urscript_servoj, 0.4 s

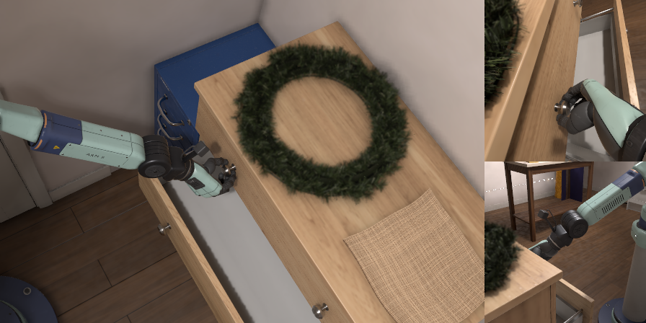R joints -65 60 -39 76 31 11 102, 628 493 827, 40 76 -52, 64 -63 -43, 16, tips 16 29 123, 23 61 125, 4 60 125, -12 56 122, -27 88 110. Camera 622 -96 2036, 3 46 -89, 97 22 14
servoj([-1.1351, 1.0414, -0.6758, 1.3190, 0.5411, 0.1857, 1.7807])
rq_move(212)
set_thumb([0.016, 0.029, 0.123])
set_index([0.023, 0.061, 0.125])
set_middle([0.004, 0.060, 0.125])
set_ring([-0.012, 0.056, 0.122])
set_little([-0.027, 0.088, 0.110])

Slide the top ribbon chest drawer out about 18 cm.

servoj([-1.1473, 0.8426, -0.5827, 1.6670, 0.5113, -0.0149, 1.6948])
rq_move(252)
set_thumb([0.019, 0.062, 0.109])
set_index([0.020, 0.043, 0.117])
set_middle([0.005, 0.050, 0.121])
set_little([-0.027, 0.088, 0.109])
